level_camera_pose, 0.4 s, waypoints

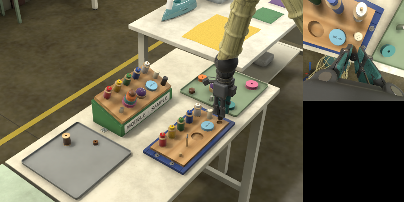R 280 1121 1440, 1 100 0, 59 -1 81, 18. Base. Camera 1204, 0 60 80, 100 0 0
R570780610501600500559499581018 B500500500

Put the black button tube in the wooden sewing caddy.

R569783609500600500559500581000
